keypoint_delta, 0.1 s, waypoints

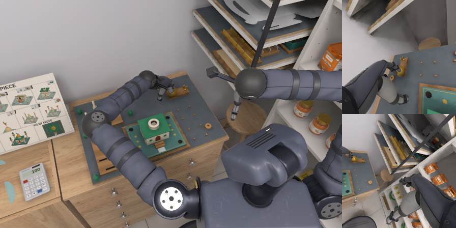R 233 633 535, 0 100 0, 47 -1 88, 96, tips 15 -12 123, 21 106 124, 4 106 125, -13 107 122, -28 104 102. L -7 938 844, 3 100 4, -52 5 -85, 69, tips 15 -5 124, 24 -89 126, 7 -89 126, -10 -41 66, -22 -39 59. Base. Camera 1077, 2 79 61, 100 -2 0

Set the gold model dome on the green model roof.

R499500501500499500502499499 L510509528497501496498501505t501500500i500500500m500500500r500500499l500500500 B500500500
